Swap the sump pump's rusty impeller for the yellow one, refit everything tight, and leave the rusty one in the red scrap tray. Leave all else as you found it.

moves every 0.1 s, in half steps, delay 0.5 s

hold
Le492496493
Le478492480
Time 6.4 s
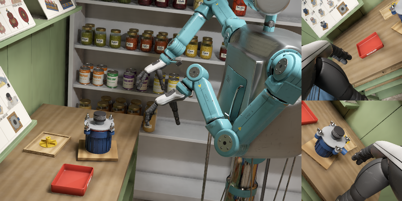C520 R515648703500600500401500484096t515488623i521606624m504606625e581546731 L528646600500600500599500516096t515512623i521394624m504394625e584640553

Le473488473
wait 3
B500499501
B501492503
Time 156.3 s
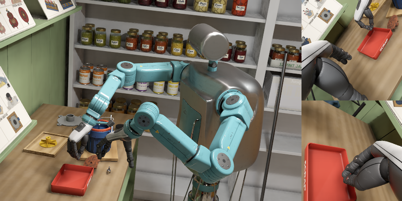C520 R447698608500600500429500430000t516545623i524551625m507549625e486633693 L489665553500600500590500456096t515512623i521394624m504394625e570654538

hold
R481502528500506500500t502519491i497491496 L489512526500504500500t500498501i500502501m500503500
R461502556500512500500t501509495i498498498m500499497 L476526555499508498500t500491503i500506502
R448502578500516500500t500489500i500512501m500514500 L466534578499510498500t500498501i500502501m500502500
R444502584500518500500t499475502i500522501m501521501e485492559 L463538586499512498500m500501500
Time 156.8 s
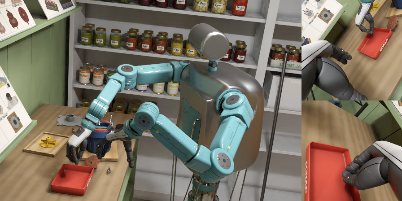C520 R447700608500600500429500430000t515545623i523551625m506549625e486634692 L489665553500600500590500456096t515512623i521394624m504394625e570654538

R442500588500520500500t499474502m501523502e487490558 L464540588499512498500
R442500588500520500500i499515500m500515501e490494555 L464540588499512498500
R442504588500520500500e493500553 L462540589499512498500
R442502588500520500500e495500547 L462538589499512498500
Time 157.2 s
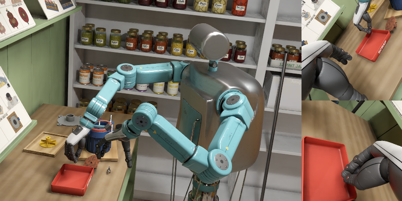C520 R442700615500600500425500434000t516545623i524552625m507550624e484634700 L486669561501600500588499453096t515508624i521398625m504396625e565657541

R442502588502520499500e498502544 L462538589497512499500
R442502588502520499500e499502538 L462540589497512499500
R442504588500518500500e500502536 L462540589500512500500
R440502589500518500500 L464538588500512500500
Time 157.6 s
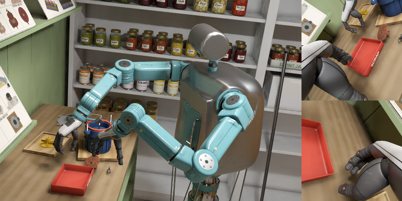C520 R429701634500600500416500445038t515520624i524573626m507574625e482633712 L478677580502600499584497445096t515509624i521398625m504397625e555661549

R440502589500520500500 L464540588499512498500
R444502584500520500500 L462540589499512498500
R451502572500516500500 L461540587498512501500
R463500555501512502500 L465538585498512501500
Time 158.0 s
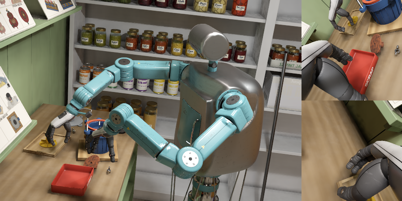C520 R417701653500600500409500458041t515519624i523575626m507575625e482633721 L471685599504600497578495438096t515510624i521398625m504397625e546664560

R480500531 L471532571500510500500
L478524554500508500500
L488512529
hold
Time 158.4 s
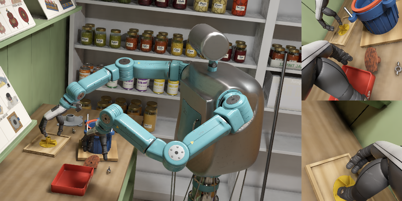C520 R405702672500600500404500471042t515518624i523575626m507575625e482635725 L463694618505600496572494431096t515510624i521398625m504397625e537665574

L500500500
hold
L500504500
L505520497496494497500
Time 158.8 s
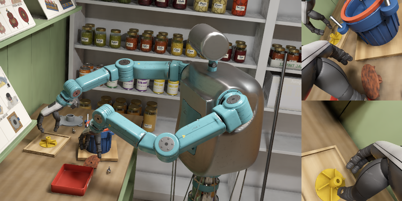C520 R402702677500600500403500475042t515518624i523575626m507575625e482636725 L457700632505600495567493426096t515510624i521398625m504397625e532664584

L508536494495488496500
L506540495496490497500
L503538496497494499500
L502536499
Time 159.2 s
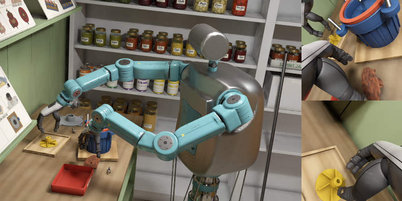C520 R402702677500600500403500475042t515518624i523575626m507575625e482636725 L457701632505600495567493426096t515510624i521398625m504397625e532664584

L501534502
L500534500
L500532500
L500518500
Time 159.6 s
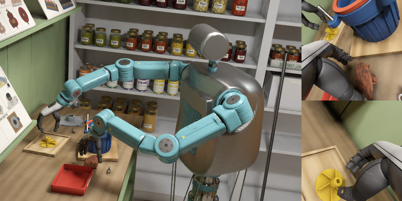C520 R402702677500600500403500475042t515518624i523575626m507575625e482636725 L458707631507599493572490431096t515510624i521398625m504397625e534666585

hold
L500500500
hold
Lt500496501i500501500m500503500
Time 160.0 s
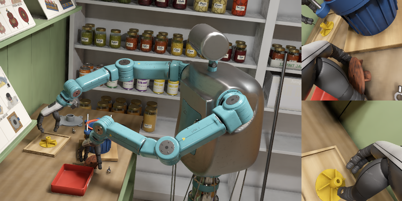C520 R402702677500600500403500475042t515518624i523575626m507575625e482636725 L459715631507599492572489431096t515510624i521398625m504397625e535670586

Lt500493501i500503500m500505500
Li500502500m500505500
Lt500496500i500495498m500505500
L500500500500498500500t500502500i500493498m500505500
Lm500505500
Lm500505500
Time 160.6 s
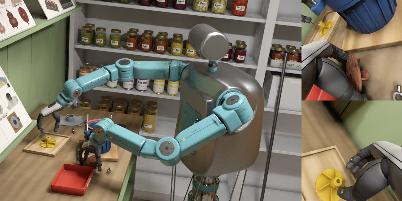C520 R402702677500600500403500475042t515518624i523575626m507575625e482636725 L459716631507599492572490431091t515506625i521402626m504399625e535670586

Lt500501500m500505500
Lm500505500
Lt500501500m500505500
Lm500505500
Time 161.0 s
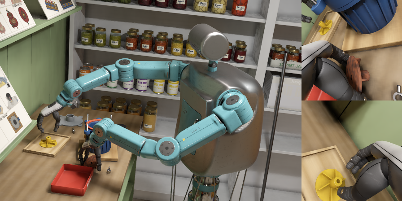C520 R402702677500600500403500475042t515518624i523575626m507575625e482636725 L459716631507599492573490432089t515506625i521399626m504405625e535670586

Lt500499500m499500500
Lt500489503i500505502m500502500
Lt500480503i500511502m500505499
Lt500476503i500515503m500508499
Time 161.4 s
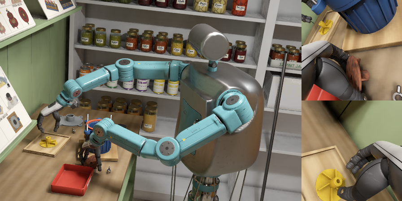C520 R402702677500600500403500475042t515518624i523575626m507575625e482636725 L459716631507599493573490432089t515508624i521397625m504411625e535670586

L500500500500502500500t500481502m500510499
Lt500482501i500509502m501514499
Lt500483501
Lm501514498
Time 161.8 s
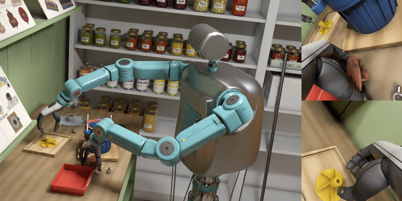C520 R402702677500600500403500475042t515518624i523575626m507575625e482636725 L459716631507599493573490432081t515502626i521402627m504411625e535670586

Li499511502m500512498
hold
hold
hold
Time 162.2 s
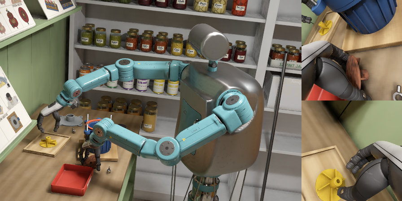C520 R402702677500600500403500475042t515518624i523575626m507575625e482636725 L459716631507599493572490431076t516498626i521404627m504411626e535670586

L501492502
L502480504
L499464503
L499456503
L498452501
L500456500
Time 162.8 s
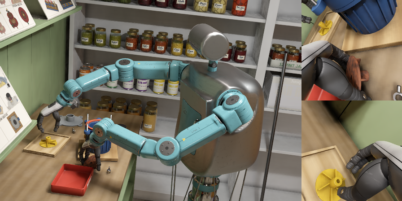C520 R402702677500600500403500475042t515518624i523575626m507575625e482636725 L459716631507599493572490431076t516500626i521405627m504412626e535670586

L500472500
hold
L500498500
hold
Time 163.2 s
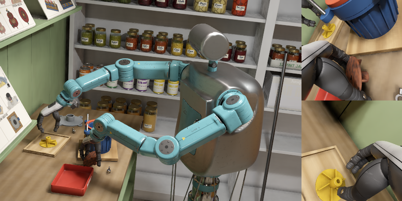C520 R402702677500600500403500475042t515518624i523575626m507575625e482636725 L459709631507599492572490431075t516499626i521406628m503412626e534667585

L498498496
L487498471
L475498441502500499500
L466500421t498483501i499508501
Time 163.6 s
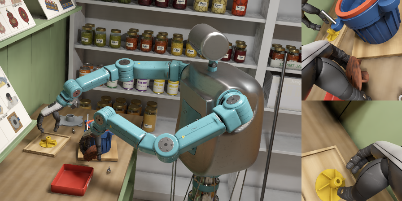C520 R402702677500600500403500475042t515518624i523575626m507575625e482636725 L459704631507599492572490431075t516499626i521406628m503412626e533666585

L463498413501500502500
L464500415
L467502422501500502500
L476512445
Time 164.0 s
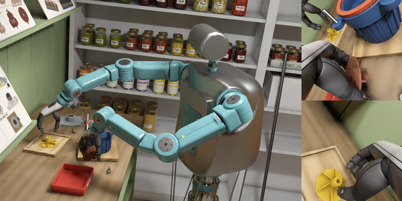C520 R402702677500600500403500475042t515518624i523575626m507575625e482636725 L458704629507599492572490431075t516499626i521406628m503412625e533665584

L485524467
L494532488
L498536496
L500538500
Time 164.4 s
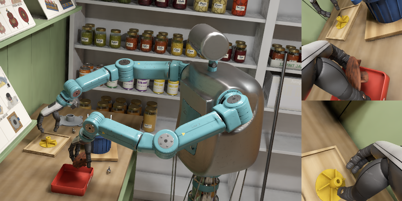C520 R402702677500600500403500475042t515518624i523575626m507575625e482636725 L449704610507600494572490431074t514498626i521407628m503412625e530658581

L500534500
L498520501
Lt501484501m501512499
hold
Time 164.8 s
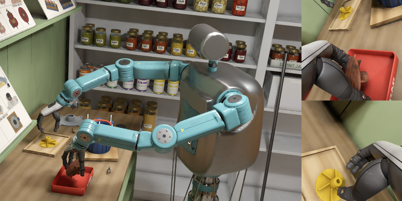C520 R402702677500600500403500475042t515518624i523575626m507575625e482636725 L446709604507600494572491431074t514498626i521407628m503412625e529657584

hold
R499524498t500506500i500495500m500495500 L500500500500498500500t500492501i499503501m501506500
R497544499 Lt499500500i500501500m500500499
R497550499i500495500m500495500 L500500500500498500500t499501500i500499500m500499500
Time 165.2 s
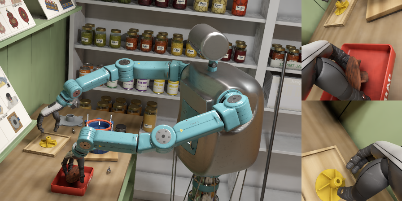C520 R402702677500600500403500475042t515518624i523575626m507575625e482636725 L446715604507600494572491431074t514498626i521407628m503412625e529657586

R497540499t500504500i500494500m500495500 Lt499501500i500499500m500499499
R500524500t500504500i500495500m500495500 L500500500500498500500t500501500i500499500m500498500
Rt500504500i500494500m500495500 Lt500501500i500499500m500497500
Rt500504500i500494500m500495500 L500500500500498500500t500502500m500496500
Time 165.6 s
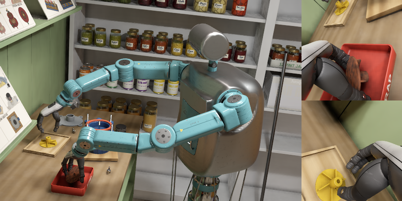C520 R402705677500600500403500475037t515521624i523573626m507573625e483639723 L446715604507600494573491432075t515499626i521406628m504411626e529658585

Rt500504500i500494500m500495500 Lt500502500
Rt500504500i500494500m500495500 L500496500500498500500m500499500
Rt500499500i500499500m500495500 L502488499
Rt500499500m500494500 L502470499
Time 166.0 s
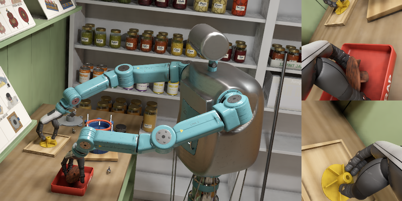C520 R401712677500600500403500475026t515526624i523567626m507567625e483642721 L446715604507600494573491432081t514502625i521404627m504409625e529658585

Rt500505499i500495499m500498499 L500452500t500499500
Rt501514497i499492498m499496498 L498442501t501501500i500495499m500494500
Rt501516496i499492498 L503442496t501503500i500494499m500491500
Rt502516495i498492497m499495497 L520440481501496502500t501504499e517496453
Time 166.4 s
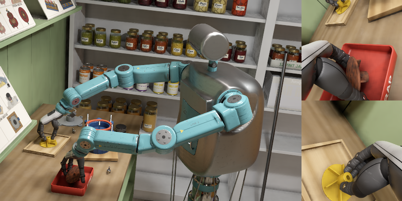C520 R401712677500600500403500475017t515529625i524561626m507561626e483642721 L446714604507600494574491433086t514505625i521403627m504406625e529658585

Rt502516495i498491497 L537440463501492502500e534508431
Rt502516495i498490496m500495497 L556442447503490501500
Rt502516495 L564446441504490503500t500502500
R500500500 L568446436504488503500m501500500
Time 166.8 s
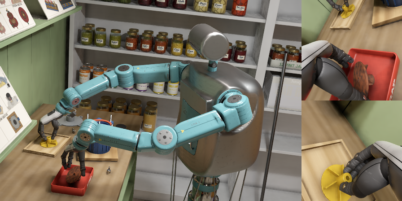C520 R401712677500600500403500475015t515529625i524560626m506558625e483642721 L446704604507600494574491434088t515505625i521401626m503403626e530656581

Rt502517495m500494498 L569448433503488501500
Ri498489497 L571450432503488501500i500498499
Rt503518494i498489496 L569450433503488501500
Rm500494497 L569450433503490501500
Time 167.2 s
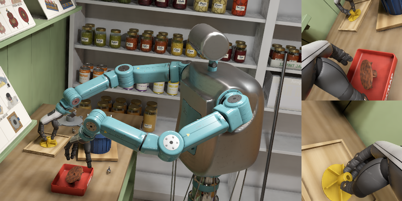C520 R401712677500600500403500475013t515531624i524560626m506558625e483642721 L455691595505600495578493438095t515508624i521399626m503397626e539659565

Ri497488496 L569450433504490503500
L571452432504488503500
L568452434503488501500
L557460444502490499500
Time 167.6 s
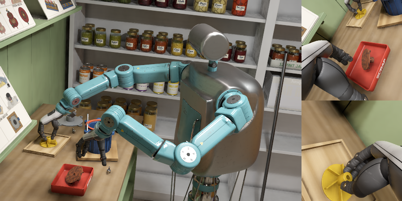C520 R401712677500600500403500475013t514531624i524560626m506558625e483642721 L467682583503600497583496444096t515509624i521400626m504397626e548660554

L544470458503492501500
L524484477
hold
hold
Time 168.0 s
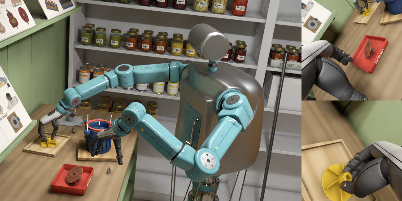C520 R401712677500600500403500474013t515531624i524560626m506558625e483642721 L484670567500600499588499452095t515509624i521402626m504397626e565657541

L500500500
hold
R500494500
R500484500e497484504
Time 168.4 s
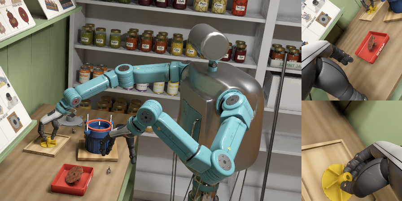C520 R401712677500600500403500474013t515531624i524560626m506558625e483642721 L491664559500600501590501456095t515509624i521402626m504397626e571655537

R502454499499498498500e497466515
R504424500499494498500e499454530
R513400500500488500500t503520493i498486495m499493497e498446541
R523392497500486500500t504521493e503440546
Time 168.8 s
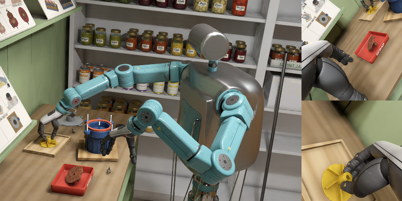C520 R401711677500600500403500474013t515531624i524560626m506558625e483642722 L491664559500600500590500456095t515509624i521402626m504397626e571655537

R538394496500486500500
R552400496500486500500
R569412494499486498500
R584424493499486498500
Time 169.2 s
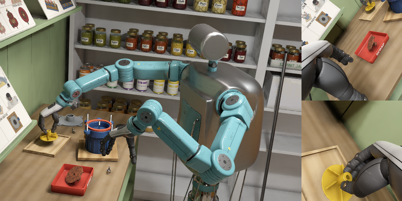C520 R403697677500600500405500470013t515531624i524560626m506558625e482633727 L491664559500600501590500456095t515509624i521402626m504397626e571655537

R595442492501486497500e524462555
R604456492501486497500
R610470491501486497500i496485494
R612480490499486498500
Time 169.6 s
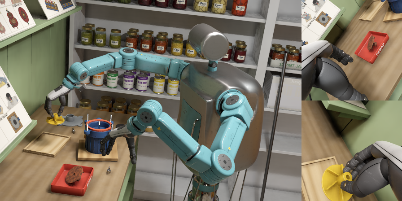C520 R413676676499600500408499461013t515531624i525560626m506558625e485622739 L491664559500600501590500456095t515509624i521402626m504397626e571655537

R614490489499486498500
R611500489499486498500e518490527
R589514490501488497500
R562524493501492497500
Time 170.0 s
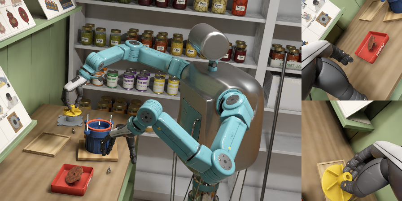C520 R434666674499600500413500451013t515531624i525560626m506558625e490616750 L491664559500600501590500456095t515509624i521402626m504397626e571655538

R532520497
hold
hold
hold
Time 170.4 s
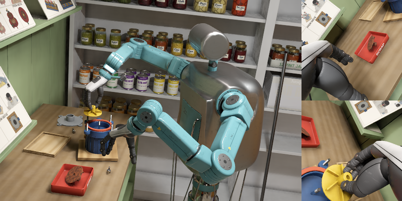C520 R455665671499600500417499444013t515531624i524560626m506558625e494615756 L491664559500600501590500456095t515509624i521402626m504397626e571655538

R499502498500498500500
R499504498
R500514500
R500522500
